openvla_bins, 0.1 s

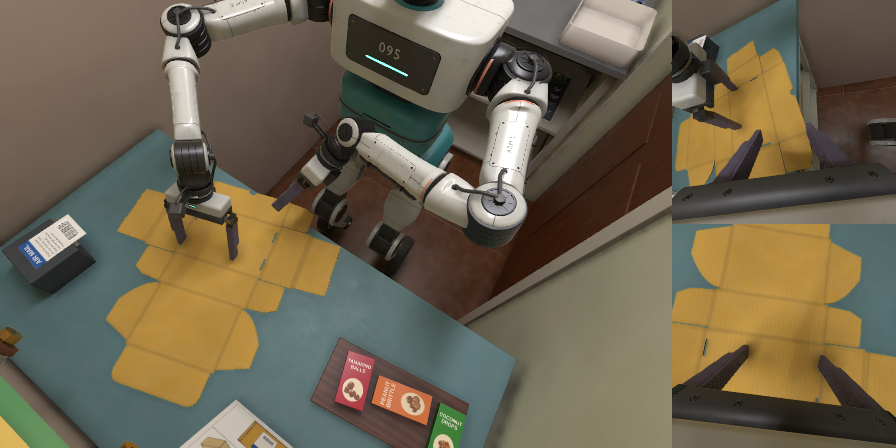R -316 53 836, -14 70 70, -95 -28 9, 128. L -122 -71 847, -62 43 65, 37 -57 73, 80. Base. Camera 794, 6 -48 -88

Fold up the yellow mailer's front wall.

131 125 133 128 128 128 255 124 118 137 125 119 126 158 128 128 128
